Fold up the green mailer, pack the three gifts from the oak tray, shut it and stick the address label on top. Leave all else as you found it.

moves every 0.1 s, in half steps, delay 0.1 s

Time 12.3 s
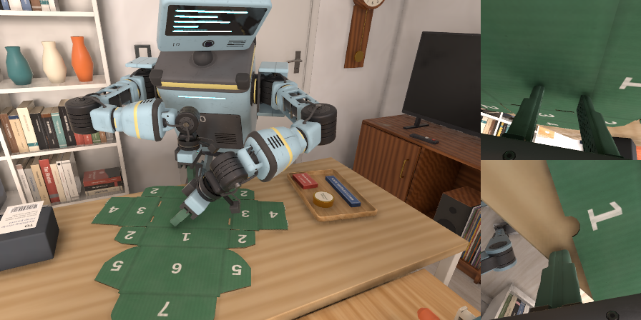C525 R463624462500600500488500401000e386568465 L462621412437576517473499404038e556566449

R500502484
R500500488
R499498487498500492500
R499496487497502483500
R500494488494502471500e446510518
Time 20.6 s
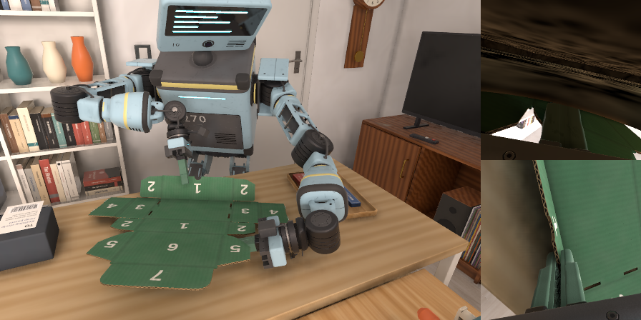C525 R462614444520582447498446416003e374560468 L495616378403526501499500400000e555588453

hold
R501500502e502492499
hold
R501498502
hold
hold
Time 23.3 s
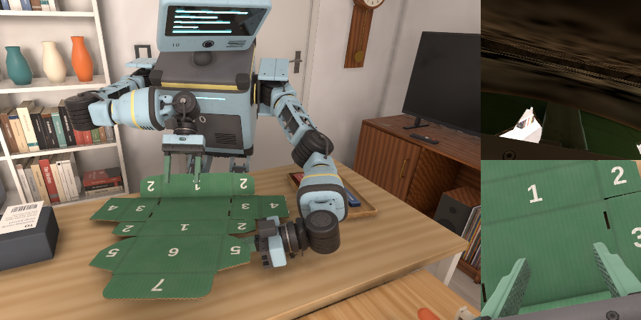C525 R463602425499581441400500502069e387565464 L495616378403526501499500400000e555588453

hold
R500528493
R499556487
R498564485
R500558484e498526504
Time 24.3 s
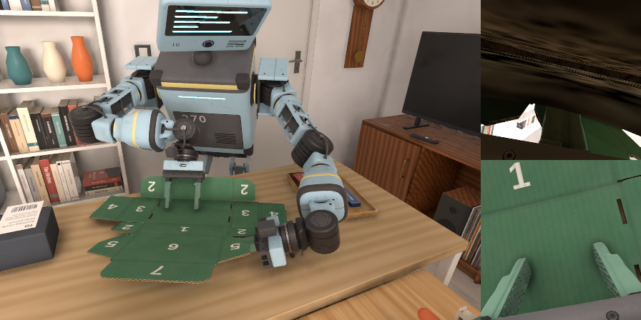C525 R463620421499581441400500502070e387574465 L494616378404526501499500400000e555588453

R500532500 L499494498
L497476502
R499522503 L495456508
L495440519
L494434534
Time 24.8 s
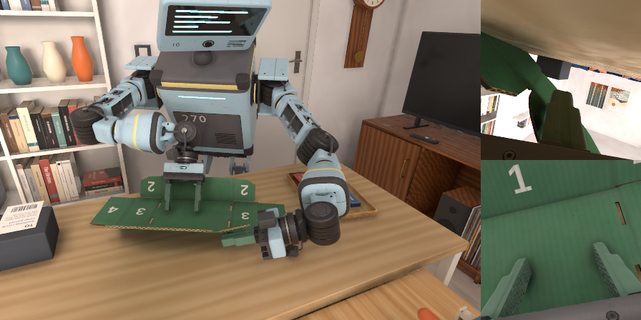C525 R463622421499580440400500502069e387576466 L494610380404526501499500400000e559587454

L496438549
L499448561
L500460570
L501472576e569490545
L500486579
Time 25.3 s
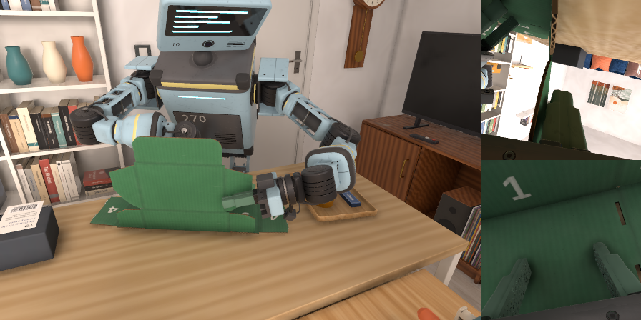C525 R463622421499580440400500502069e387576466 L493595395404526500500500400000e578585463

L501496576
L499506566
L499514557
L499518545
L500516535
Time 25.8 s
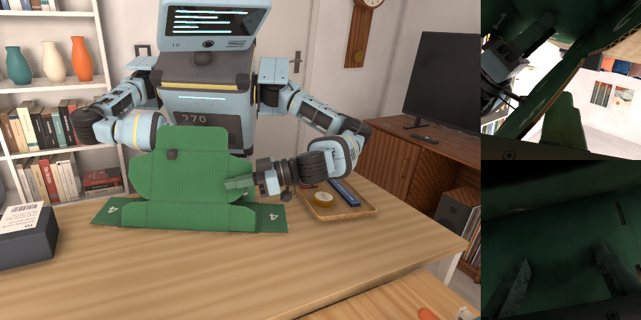C525 R463622421499580440400500502069e387576466 L494596414403526500500500400000e592584475

L500510519
L499502498
L500488461
L500478426e461492453
L499484408e446494444
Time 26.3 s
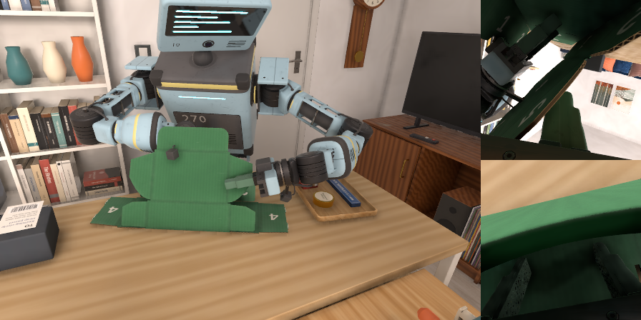C525 R463622421499580440400500502069e387576466 L494596412403526501499500400000e592585476

L499498403e437500444
L499518403e430500444
L502530408497500499500
L525526436485504495500
L552518467471510490500
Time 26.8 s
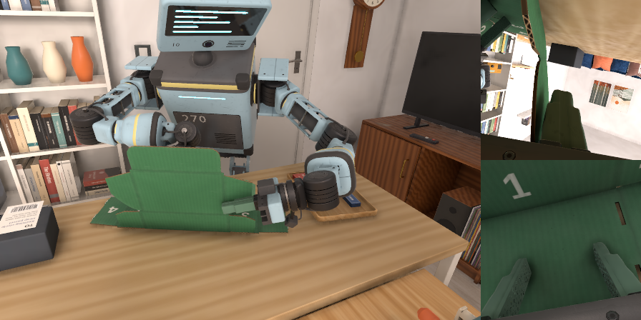C525 R463622421499580440400500502069e387576466 L494598387404526502498498400000e574584460

L569512480462512487500
L569512483460514487500
L571518483448520482500
L572524485434526479500
L549528492428534480500
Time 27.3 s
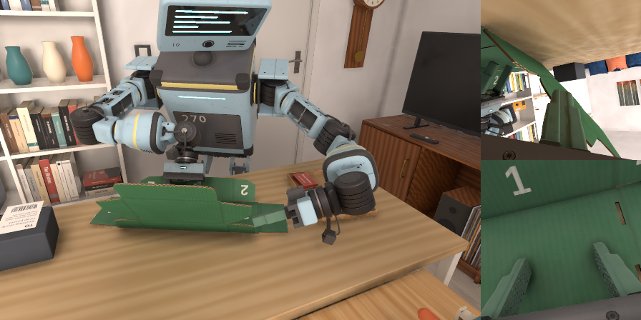C525 R463622421499580440400500502069e387576466 L513602382409540502479459411000e572581458

L520532498428540480500e498490497
L499536505429542479500
L494540513431544481500
L490546522432546482500
L490544529434544483500
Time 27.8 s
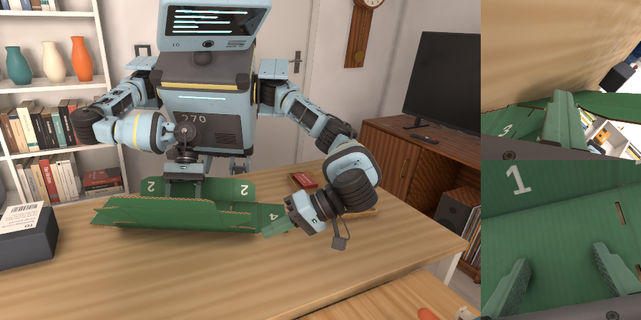C525 R463622421499580440400500502069e387576466 L517611384419558503444423470000e573580458

L492530521457528490500
L497512506486510496500
hold
hold
L499502498500500500500
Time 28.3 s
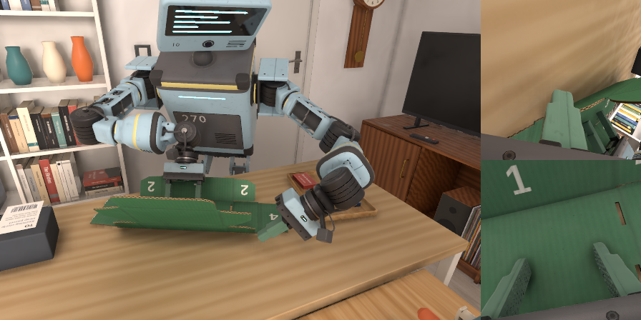C525 R463622421499580440400500502069e387576466 L515616388423564501436423500000e577583462

hold
L489506502
L466512509500502500500e495502496
L454516525500504500500
L471508545
L489502555500500496500
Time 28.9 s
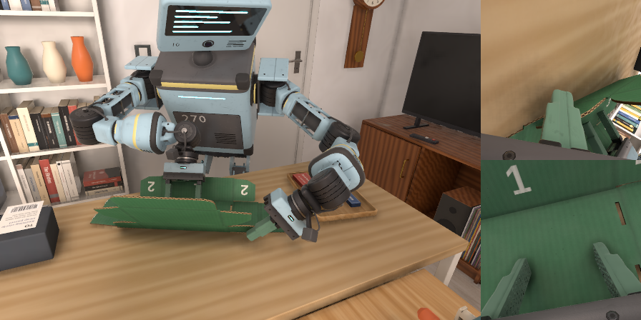C525 R463622421499580440400500502069e387576466 L508618392423564502436423502000e577584462

L484502551497496483500
R501522502 L476502542492492475500
L470498539491492473500
L458500532494496478500
L445510516
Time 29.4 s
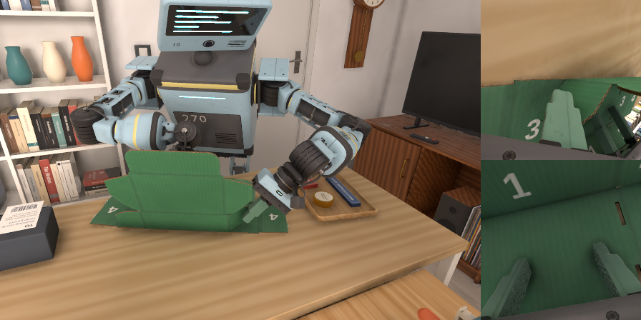C525 R463622421499580440400500502069e387576466 L505615404436576493423436502000e587580469

L442504500e471498475
L439508492500500500500
L440510489
L441510491500500500500
L453508491
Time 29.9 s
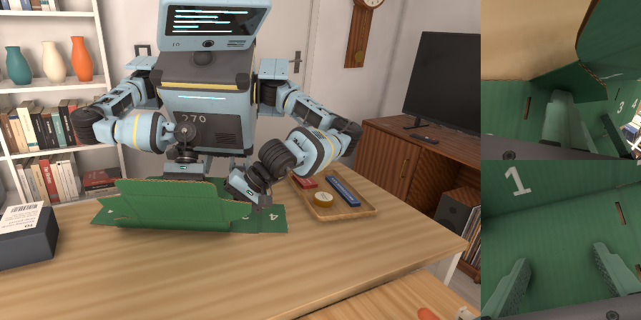C525 R463622421499580440400500502069e387576466 L489617404438578492421438502000e579580462

L475504494
hold
hold
hold
hold
